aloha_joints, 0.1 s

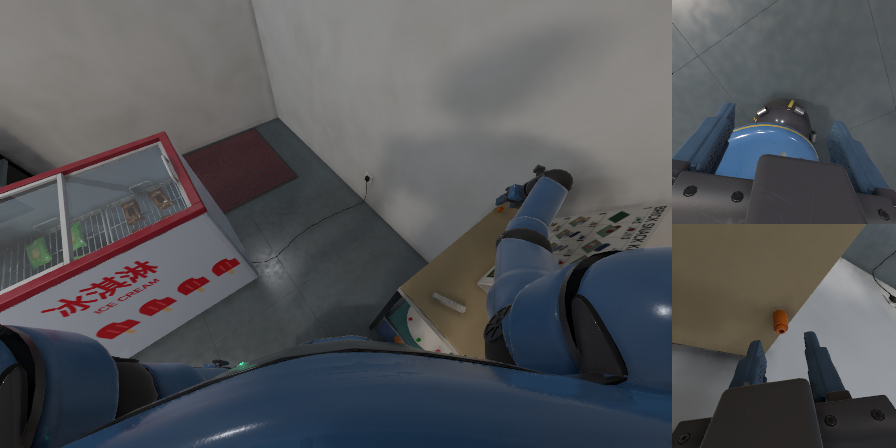R joints 50 51 41 11 -70 151, 564 -725 898, 37 -15 -92, 38 92 0, 40. L joints 80 0 47 0 -47 0, 121 452 501, 0 0 -100, 98 -18 0, 94. Torso joints 669. Base. Camera 100 -8 1582, 54 -6 -84, -11 -99 0
[1.400, -0.004, 0.815, -0.001, -0.812, -0.005, 1.00, 0.869, 0.882, 0.715, 0.198, -1.230, 2.635, 0.43, 0.669, 0.000, 0.000, 0.000]

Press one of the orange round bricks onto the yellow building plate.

[1.400, -0.004, 0.815, -0.001, -0.812, -0.005, 1.00, 0.870, 0.886, 0.696, 0.199, -1.216, 2.632, 0.43, 0.669, 0.000, 0.000, 0.000]
